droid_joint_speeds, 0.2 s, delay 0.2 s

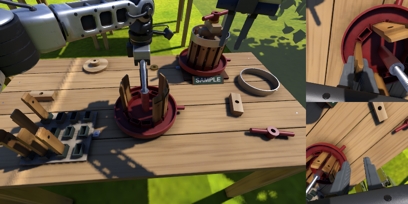R joints 116 44 -100 92 110 -99 77, 459 -220 288, -1 0 -100, -49 -87 0, 25. L joints 91 4 -94 57 -87 88 -37, 537 4 137, 0 0 -100, -100 0 0, 11. Torso joints 416. Base. Head -3 49. Camera 118 -5 466, 65 -4 -76, -6 -100 0

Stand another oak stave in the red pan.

[0.00, 0.00, 0.00, 0.00, 0.00, 0.00, 0.00, 0.77, 0.00, 0.00, 0.00, 0.00, 0.00, 0.01, 0.00, 0.77, 0.000, 0.000, 0.000, 0.00, 0.00, 0.00]
